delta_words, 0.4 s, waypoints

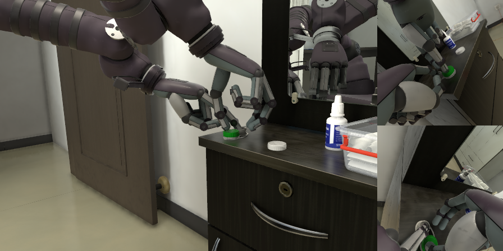R 88 138 635, 1 100 3, 100 -1 5, 31, tips 18 21 140, 24 67 141, 6 67 141, -9 32 70, -23 32 62. L 22 185 689, 32 94 -7, -93 33 17, 0, tips 35 -88 105, 31 -124 137, 5 -31 67, -9 -29 61, -21 -31 56. Camera 789, -1 21 98, 100 4 0

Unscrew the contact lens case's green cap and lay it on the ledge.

R left 1 down 8 near 5 tipaway 0 open 7t494493501i501500500r500501500l500500500 L left 6 down 19 away 2 tipaway 1 tipleft 4t500500500i495535509m500500500r500500500l500500500
